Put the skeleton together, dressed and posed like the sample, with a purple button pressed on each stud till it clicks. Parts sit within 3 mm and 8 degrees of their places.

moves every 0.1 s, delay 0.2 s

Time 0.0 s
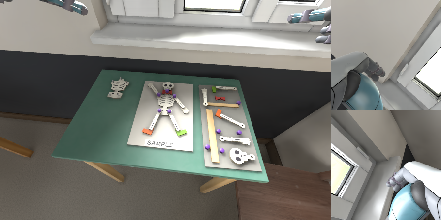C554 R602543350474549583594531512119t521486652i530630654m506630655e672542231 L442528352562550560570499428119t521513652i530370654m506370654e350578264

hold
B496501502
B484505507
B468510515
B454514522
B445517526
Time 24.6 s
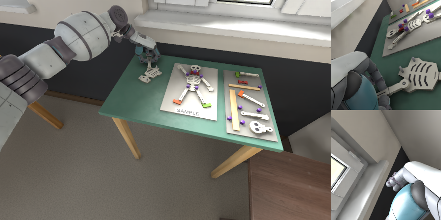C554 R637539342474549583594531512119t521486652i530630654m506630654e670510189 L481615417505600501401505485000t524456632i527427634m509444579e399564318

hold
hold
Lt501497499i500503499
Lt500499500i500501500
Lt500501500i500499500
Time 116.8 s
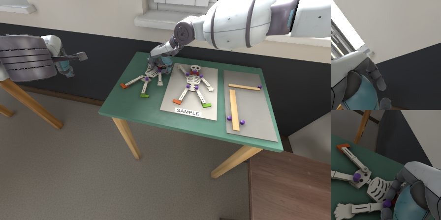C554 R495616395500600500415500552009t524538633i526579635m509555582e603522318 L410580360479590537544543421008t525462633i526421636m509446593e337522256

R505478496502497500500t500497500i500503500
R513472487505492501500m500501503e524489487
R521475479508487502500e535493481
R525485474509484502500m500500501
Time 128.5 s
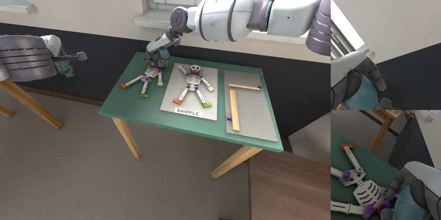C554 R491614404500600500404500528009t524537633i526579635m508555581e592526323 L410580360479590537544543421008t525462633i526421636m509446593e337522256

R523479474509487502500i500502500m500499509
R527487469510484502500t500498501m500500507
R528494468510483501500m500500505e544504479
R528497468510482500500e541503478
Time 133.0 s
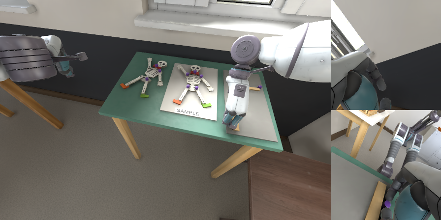C554 R564618323500600500472500404006t524539633i526576636m508554593e648528284 L410580360479590537544543421008t525462633i526421636m509446593e337523256

Rt500499499i500499499
Rt500501498i500498498m500500497
Rm500499496
Rt501504499i501497499
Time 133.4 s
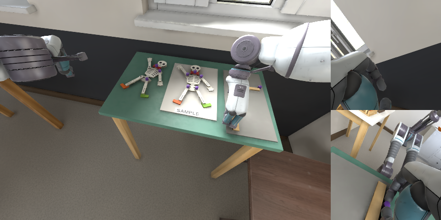C554 R564618323500600500472500404002t524541634i527573636m508554593e648528284 L410580360479590537544543421008t525462633i526421636m509446593e337523256

Rm500500496
Ri500497500m500500496
Ri500497499m500500496
R500499500m500500496
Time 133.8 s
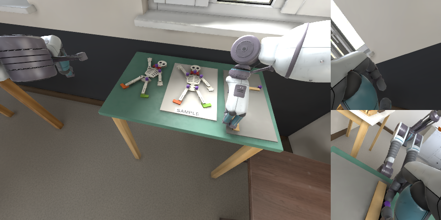C554 R564618323500600500472500404001t524541633i527572635m509553589e648528284 L410580360479590537544543421008t525462633i526421636m509446593e337523256

R500497500m500500496
R500493500e501494499
R500489500m500501498e500492499
R498484501500501500500e500492499
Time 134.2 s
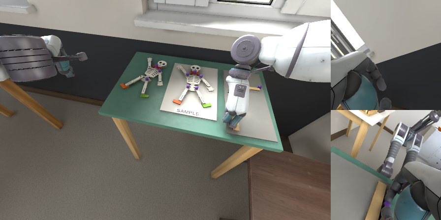C554 R564617323500600500472500404001t524541633i527572635m509554584e648528284 L410580360479590537544543421008t525462633i526421636m509446593e337523256

R487477509500505500500e494491506
R475476517500510500500e490492512
R462481526500515500500e482494521
R456493529499518500500e477496525 Le501498499
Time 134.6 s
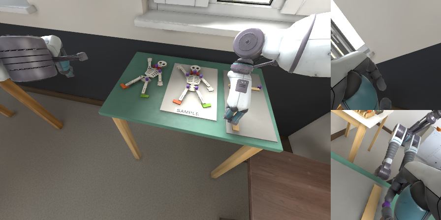C554 R563612324500600500469501405002t524541633i527572635m509555582e647525284 L410580360479590537544543421008t525462633i526421636m509446593e337523256

R454499531499519501500e473500528
R454500531500519501500e475501525
R454502530501519501500e474501524
R453502531501519500500
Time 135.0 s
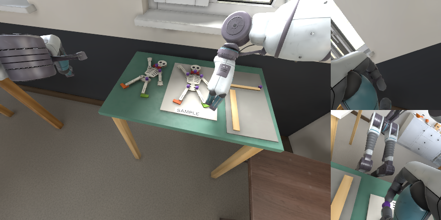C554 R547606335501600499449500414002t524541633i527572635m509555582e639522294 L410580360479590537544543421008t525462633i526421636m509446593e337522256

R452499532501519501500
R453501530501519501500e473501521
R454500531501519501500e472498520
R454501531501519501500e472499519
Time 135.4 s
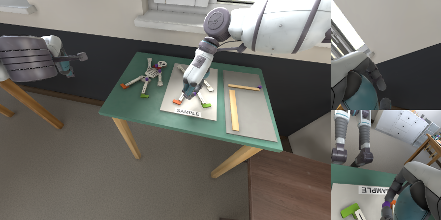C554 R528607348501600499428500430002t524541633i527572635m509555582e627524304 L410580360479590537544543421008t525462633i526421636m509446593e337522256

R453500531501519501500e470500519
R453501531501519501500e469498518
R453500532502519501500e467497518
R453501531502519501500e468498516
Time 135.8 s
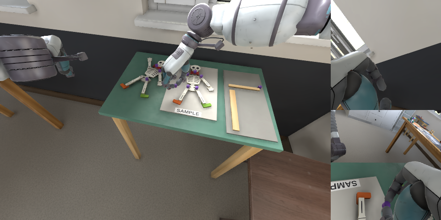C554 R509607360501600499413500451002t524541633i527572635m509555582e615522312 L410580360479590537544543421008t525462633i526421636m509446593e337522256

R453501531501519500500e464496516
R453500531501519500500e462493515
R454502531501519501500e461493514
R456505529502518501500
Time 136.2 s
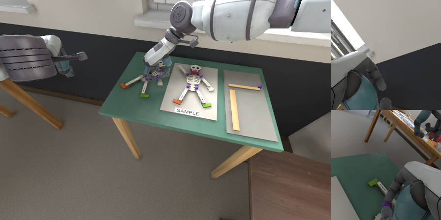C554 R491607372501600499403500475002t524541633i527572635m509555582e601521319 L410580360479590537544543421008t525462633i526421636m509446593e337522256

R466512523502514501500
R479518515502509500500
R492516507501505500500
R498506503
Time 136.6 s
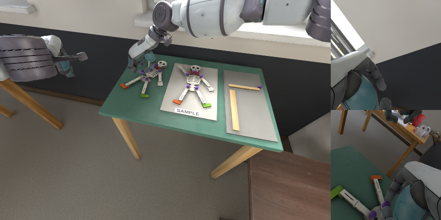C554 R474608384500600499400500498002t524541633i527572635m509555582e586520325 L410580360479590537544543421008t525462633i526421636m509446593e337522256

hold
hold
hold
R499504501
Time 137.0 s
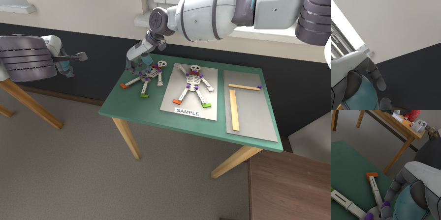C554 R471612386500600500400500503002t524541633i527572635m509555582e583521325 L410580360479590537544543421008t525462633i526421636m509446593e337522256

R499507502
R499508501501500501500
R499506500
R500506500e498500501
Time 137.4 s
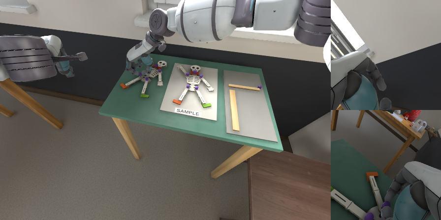C554 R471613386500600500400500503002t524541633i527572635m509555582e583522326 L410580360479590537544543421008t525462633i526421636m509446593e337522256

R500505500e497499501
R500504500e498501501
hold
hold
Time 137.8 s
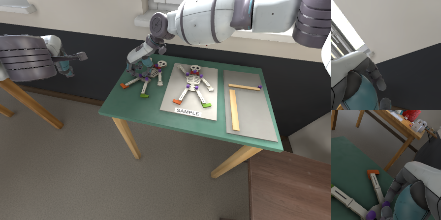C554 R471616386499600501400499503002t524541633i527572635m509555582e583523326 L410580360479590537544543421008t525462633i526421636m509446593e337522256

hold
Rt500502499i500498499
Rt500499500i500499500
Ri500501500
Rt500499500
